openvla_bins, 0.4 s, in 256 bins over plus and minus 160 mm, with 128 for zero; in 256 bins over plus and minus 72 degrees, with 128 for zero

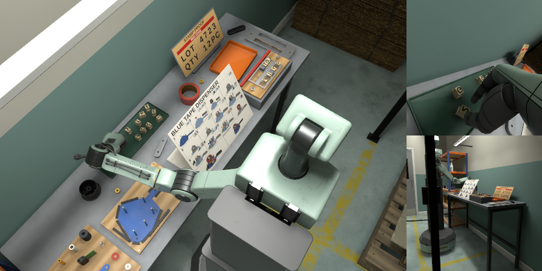R -378 75 1563, 2 48 88, 15 -87 47, 11, tips 20 35 148, 21 77 150, 8 52 90, -13 48 80. Base. Camera 2296, -2 -50 -87

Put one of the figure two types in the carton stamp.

126 133 139 128 128 128 25 128 128 128 128 128 128 128 128 128 128 128 128 128 128 128
